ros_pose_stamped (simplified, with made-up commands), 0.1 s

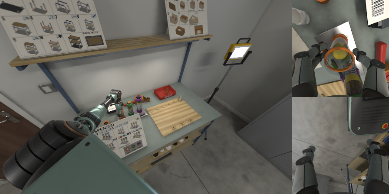R 74 -277 641, 14 -4 -99, 5 100 -4, 126, tips 0 -75 146, 12 74 147, -12 74 147. L 453 574 955, 0 0 -100, 80 60 0, 62, tips 0 40 146, 12 -39 146, -12 -39 147. Base. Head 35 43. Camera 119 49 1699, 60 42 -69, 57 -82 0
right_pose: {position: {x: 0.0738, y: -0.2772, z: 0.6414}, orientation: {x: 0.022, y: 0.997, z: -0.020, w: 0.070}}
right_gripper: {position: 0.1261}
right_thumb: {thumb_x: 0.0000, thumb_y: -0.0749, thumb_z: 0.1456}
right_index: {index_x: 0.0115, index_y: 0.0737, index_z: 0.1467}
right_middle: {middle_x: -0.0115, middle_y: 0.0737, middle_z: 0.1467}
left_pose: {position: {x: 0.4527, y: 0.5737, z: 0.9546}, orientation: {x: 0.448, y: 0.894, z: 0.001, w: 0.001}}
left_gripper: {position: 0.0623}
left_thumb: {thumb_x: 0.0000, thumb_y: 0.0404, thumb_z: 0.1455}
left_index: {index_x: 0.0115, index_y: -0.0391, index_z: 0.1463}
left_middle: {middle_x: -0.0115, middle_y: -0.0390, middle_z: 0.1465}
base: {forward: 0.0000, left: 0.0000, turn_left: 0.000}
head: {pan: 0.612, tilt: 0.755}

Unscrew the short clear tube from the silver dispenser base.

right_pose: {position: {x: 0.0738, y: -0.2772, z: 0.6415}, orientation: {x: 0.022, y: 0.997, z: -0.020, w: 0.070}}
right_index: {index_x: 0.0115, index_y: 0.0736, index_z: 0.1468}
left_pose: {position: {x: 0.4527, y: 0.5739, z: 0.9549}, orientation: {x: 0.448, y: 0.894, z: 0.001, w: 0.001}}
left_gripper: {position: 0.0513}
left_thumb: {thumb_x: 0.0000, thumb_y: 0.0324, thumb_z: 0.1455}
left_index: {index_x: 0.0115, index_y: -0.0311, index_z: 0.1462}
left_middle: {middle_x: -0.0115, middle_y: -0.0310, middle_z: 0.1465}
base: {forward: 0.0001, left: 0.0000, turn_left: 0.000}
head: {pan: 0.610, tilt: 0.755}
